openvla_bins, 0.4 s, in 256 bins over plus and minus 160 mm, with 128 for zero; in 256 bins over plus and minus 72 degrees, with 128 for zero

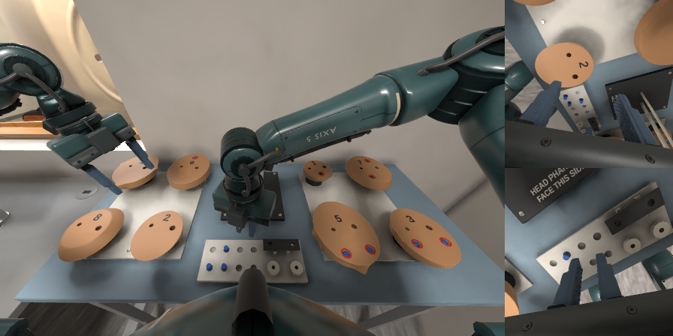R -14 138 384, 1 77 64, 94 21 -27, 20. L -263 17 370, 25 74 62, 49 -66 58, 70. Base. Head 0 40. Camera 458, 0 -76 -64

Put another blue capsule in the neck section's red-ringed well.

92 150 144 128 128 128 46 128 128 128 128 128 128 161 128 128 128 128 128
